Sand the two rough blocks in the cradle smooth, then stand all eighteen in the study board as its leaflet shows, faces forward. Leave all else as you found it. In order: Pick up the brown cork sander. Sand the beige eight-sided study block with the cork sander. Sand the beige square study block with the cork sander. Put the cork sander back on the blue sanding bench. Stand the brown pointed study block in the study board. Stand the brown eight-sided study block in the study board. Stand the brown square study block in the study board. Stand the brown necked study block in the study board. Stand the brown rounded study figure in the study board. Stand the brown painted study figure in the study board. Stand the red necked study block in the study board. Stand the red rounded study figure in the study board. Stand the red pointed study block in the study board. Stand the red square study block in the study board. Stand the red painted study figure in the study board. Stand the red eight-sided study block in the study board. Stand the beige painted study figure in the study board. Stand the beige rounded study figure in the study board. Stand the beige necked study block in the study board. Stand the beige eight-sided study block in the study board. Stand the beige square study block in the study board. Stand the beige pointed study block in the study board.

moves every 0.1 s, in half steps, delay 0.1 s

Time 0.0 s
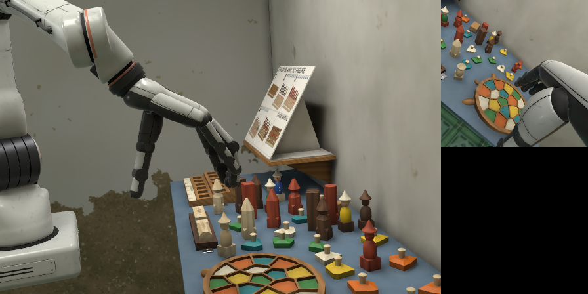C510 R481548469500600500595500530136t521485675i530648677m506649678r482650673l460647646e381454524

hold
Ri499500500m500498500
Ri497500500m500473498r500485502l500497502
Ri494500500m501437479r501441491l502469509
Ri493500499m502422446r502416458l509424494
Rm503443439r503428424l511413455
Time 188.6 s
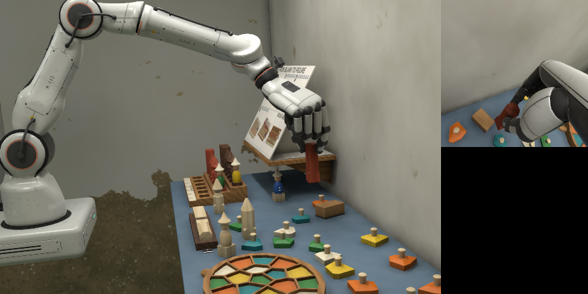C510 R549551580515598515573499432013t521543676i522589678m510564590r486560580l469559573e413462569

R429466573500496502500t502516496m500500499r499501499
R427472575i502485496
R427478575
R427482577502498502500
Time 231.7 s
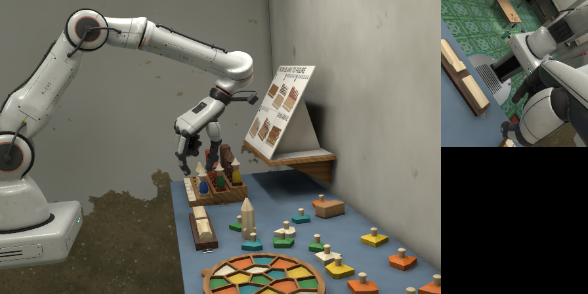C510 R479569594491597524410502457027t521533676i521600678m509562605r486557594l470555585e419472568

R505502406528518512500
R505504408528518512500
R505508408528518512500
R505514406528516510500
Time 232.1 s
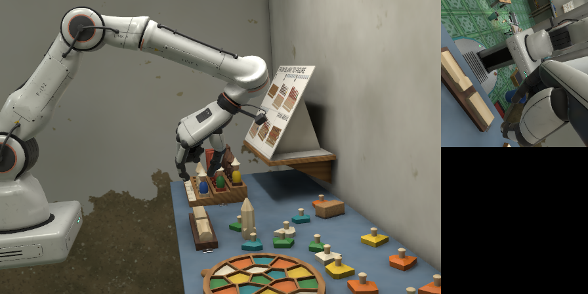C510 R481569572486586549404501473027t521533676i521600678m509562605r486557594l470555585e423474554

R505524408528516508500
R503542416528516506500
R501558426524514504500
R499558452514510504500
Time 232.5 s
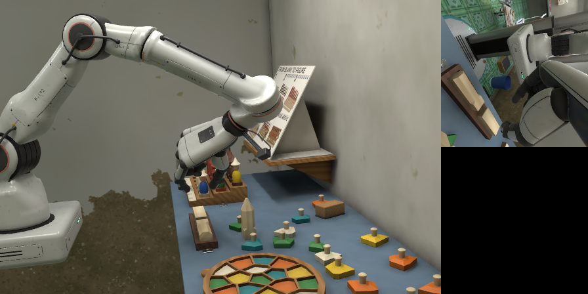C510 R482575557489574566401500483027t521533676i521600678m509562605r486557594l470555585e430482540

R500548480506504502500
R500526498
hold
hold
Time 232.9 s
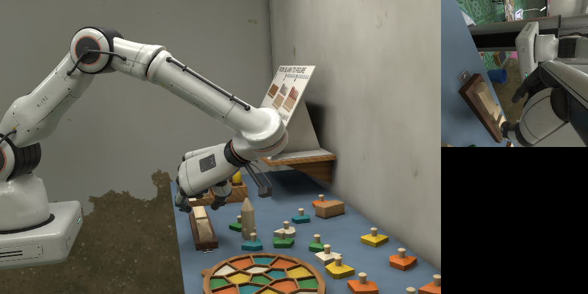C510 R482584552489570571401499486027t521533676i521600678m509562605r486557594l470555585e433485538

hold
hold
R498498502
R498498504
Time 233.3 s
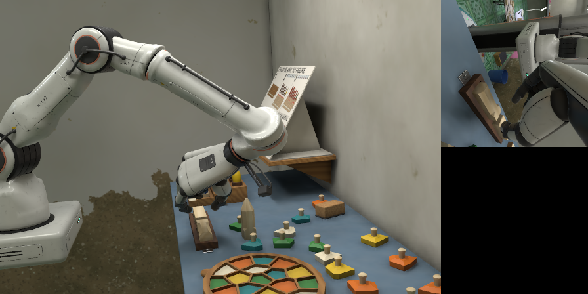C510 R482584552490571570401500486027t521533676i521600678m509562605r486557594l470555585e433485538

hold
hold
hold
R500514500
R500528498498502500500
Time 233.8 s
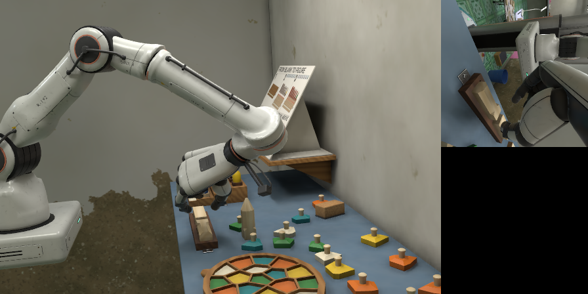C510 R482585553490571570401500486027t521533676i521600678m509562605r486557594l470555585e433486538

R500538498
R498538500
R498534500
R498524500
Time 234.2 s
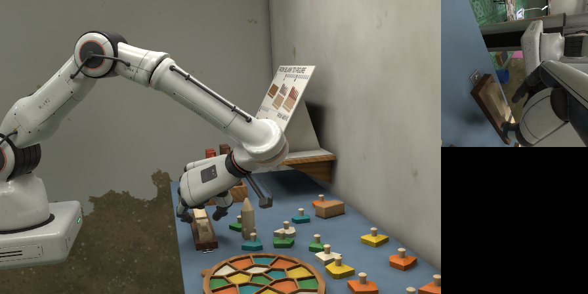C510 R482594553490571570401499487027t521533676i521600678m509562605r486557594l470555585e436489537

R498512498
hold
hold
hold
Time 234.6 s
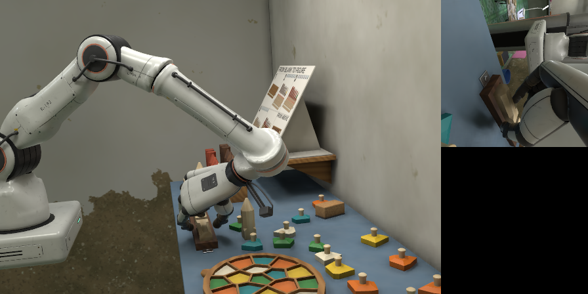C510 R482595552490571570401499487027t521533676i521600678m509562605r486557594l470555585e436490537

Rt500505500i500495500
Rt500510500i500490500
Rt500511500i500489500
Rt500503499i500497499
Rt501513496i502487496m500500497r500501497l500501497
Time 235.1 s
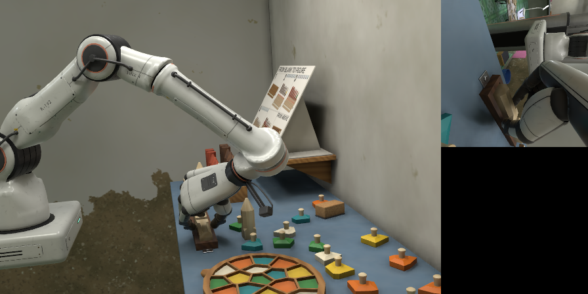C510 R482595552490571570401499487013t522542676i522591678m509562605r486557594l470555585e436490537

Rt502525492i504475492m500499495r500500496l501500496
Rt503533489i505468489m500499495r500500496l501501496
Rm500500495r500500496l501501496
Rt503533489i505469488m500500495r500500496l501501496
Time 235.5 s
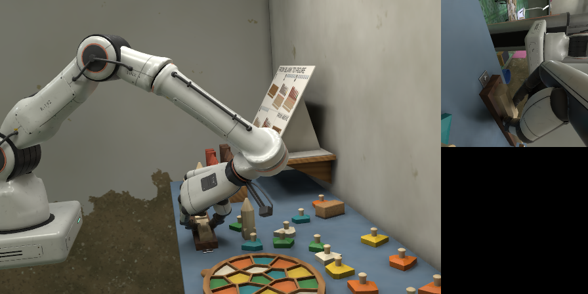C510 R482595552490571570401499487010t522544676i522589677m509562601r486557590l470556581e436490537

Rt503531489i505470489r500501496
Rt503529490i505473490m500500496r500501496l500501497
Rt502526491i504475491m500500496r500501496l500501497
Rt502524492i504477492m500500496r500501496l500501497
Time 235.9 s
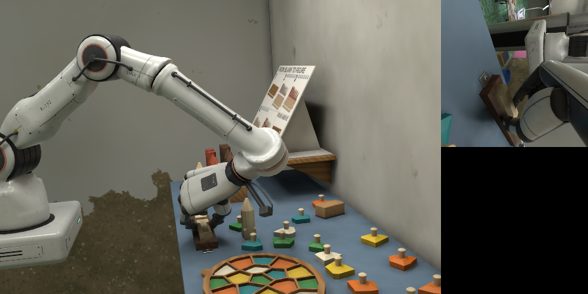C510 R482595552490571570401499487010t522544676i522589677m510562595r486558584l470558576e436490537

R498484502t502521493i503479493m500500496r500501496l500501497
R498460502t502521494i503480494m500501496
R492444512496494498500t502520494r499502498l500501498
R480446530488486496500m500502498l500501499
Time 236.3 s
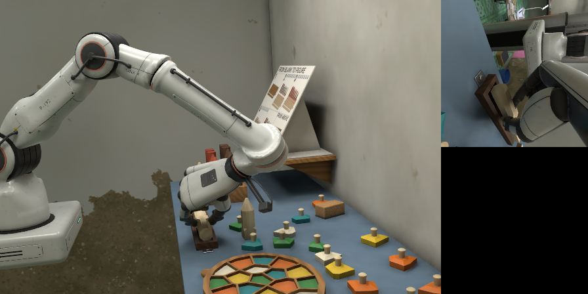C510 R482588553490572569401500485011t522544676i522589678m510563590r486559580l469559573e433486539

R463458546480480496500t502519494i503481494r499502499
R447472551476476496500
R435484549474474494500t502518495i503482494
R425492545474472492500
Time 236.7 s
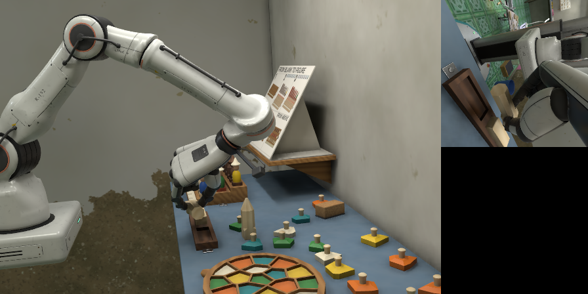C510 R471582563483583553405501469011t522544676i522589678m510564589r486561580l469560572e423473550

R418494541476472492500
R416496541476472490500t502520494i503481494
R418496539476472490500
R420496541476474490500
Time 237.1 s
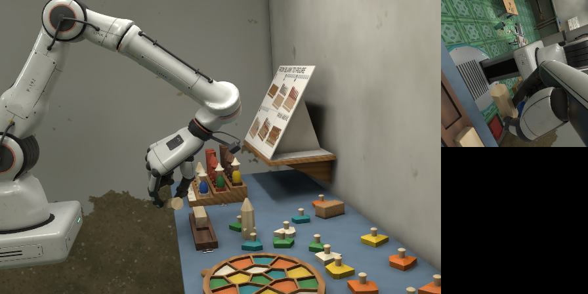C510 R454582571482593533413501450012t522544676i522589677m510564589r486561580l469560572e406463560

R423496545478474488500
R429498547480472486500
R439498551480472484500
R449498555480474484500
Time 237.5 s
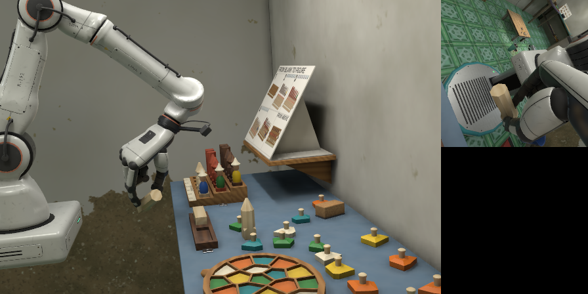C510 R440582579488598516424501435012t522544676i522589677m510564589r486561580l469560572e390457565

R457498563482476484500
R469498568484474482500
R481498574486474482500
R493498580488474482500
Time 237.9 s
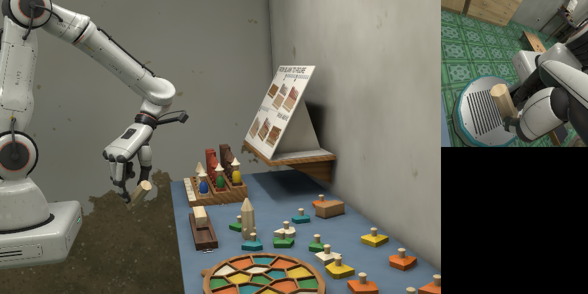C510 R433582595503600498441500419012t522544676i522589677m510564589r486561580l469560572e384457570

R505500586490474480500
R515500594490474478500
R525500596490474478500
R533500598492476478500
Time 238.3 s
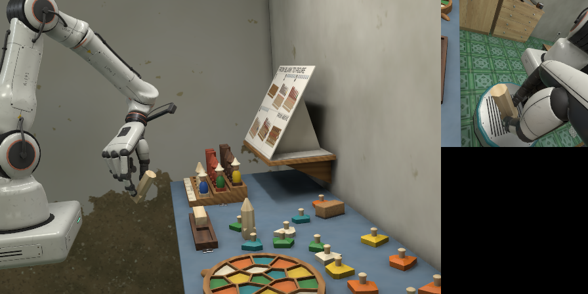C510 R436582612518598491456499410012t522544676i522589677m510564589r486561580l469560572e386460583

R539502596494476478500
R545500595496476478500
R547500593498478478500
R549500593498478478500
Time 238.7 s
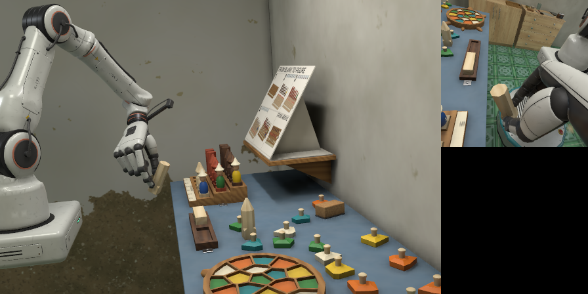C510 R447582637537592489474499403012t522544676i522589677m510564589r486561580l469560572e388468599

R549502591498478478500
R551502591500476478500
R551502591500476478500
R549500589502476476500
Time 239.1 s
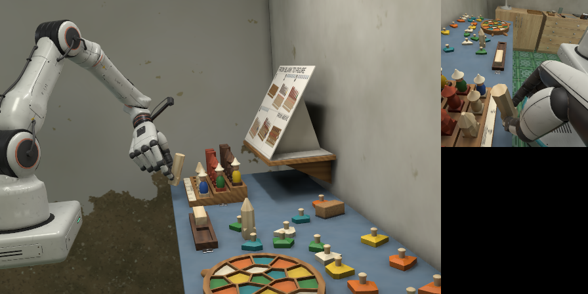C510 R456582655551586493488499401012t522544676i522589677m510564589r486561580l469560572e390478611

R547500591502476476500
R545500593502474474500
R535506582504476476500
R521510562504480480500
